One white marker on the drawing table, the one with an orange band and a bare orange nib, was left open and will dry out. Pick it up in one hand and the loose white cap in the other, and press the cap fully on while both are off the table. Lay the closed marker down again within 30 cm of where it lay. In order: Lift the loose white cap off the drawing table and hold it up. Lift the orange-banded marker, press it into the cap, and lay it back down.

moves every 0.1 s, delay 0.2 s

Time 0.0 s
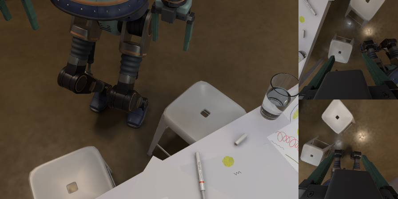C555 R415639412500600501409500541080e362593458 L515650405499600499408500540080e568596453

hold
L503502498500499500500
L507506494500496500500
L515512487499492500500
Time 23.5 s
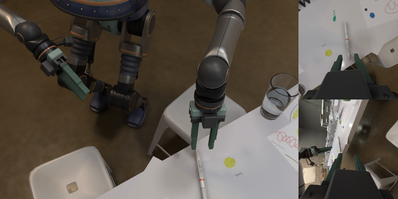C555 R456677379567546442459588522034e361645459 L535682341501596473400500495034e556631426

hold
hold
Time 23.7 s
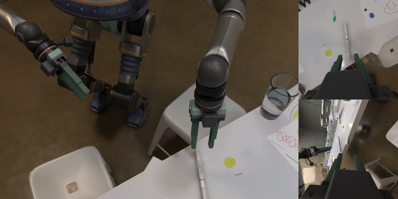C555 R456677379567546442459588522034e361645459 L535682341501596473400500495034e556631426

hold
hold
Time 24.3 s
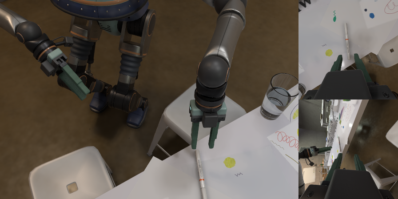C555 R456677379567546442459588522034e361645459 L535682341501596473400500495034e556631426

hold
hold
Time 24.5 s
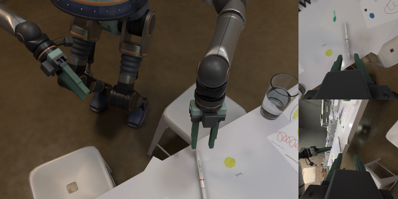C555 R456677379567546442459588522034e361645459 L535682341501596473400500495034e556631426

done
